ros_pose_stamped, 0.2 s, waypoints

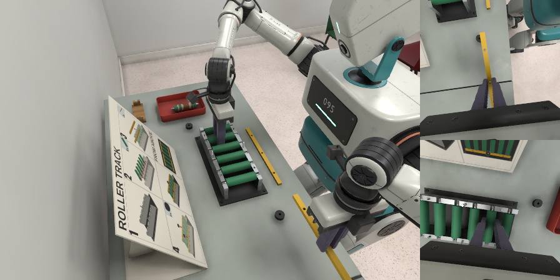R 409 -146 853, 0 0 -100, 4 -100 0, 24. L 294 293 922, -1 0 -100, -100 -4 1, 12. Base. Camera 588 496 1495, -16 -70 -70, -97 25 -3
right_pose: {position: {x: 0.4090, y: -0.1456, z: 0.8525}, orientation: {x: 1.000, y: 0.022, z: -0.002, w: 0.001}}
right_gripper: {position: 0.0237}
left_pose: {position: {x: 0.2938, y: 0.2927, z: 0.9216}, orientation: {x: 0.721, y: -0.693, z: -0.002, w: 0.002}}
left_gripper: {position: 0.0124}
base: {forward: 0.0000, left: 0.0000, turn_left: 0.000}

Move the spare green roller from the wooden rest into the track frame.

right_gripper: {position: 0.0387}
left_pose: {position: {x: 0.2938, y: 0.2927, z: 0.9219}, orientation: {x: 0.721, y: -0.693, z: -0.002, w: 0.002}}
left_gripper: {position: 0.0000}
base: {forward: -0.0002, left: 0.0000, turn_left: 0.000}
